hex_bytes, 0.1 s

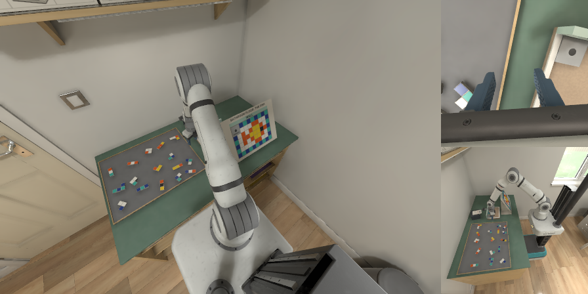R -188 739 654, -10 99 8, 60 0 80, 51. Base. Head -36 51. Camera 827, 0 78 63, 100 0 0

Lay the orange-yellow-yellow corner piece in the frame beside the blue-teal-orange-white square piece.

87669380D80F7D377B89E800800800800800
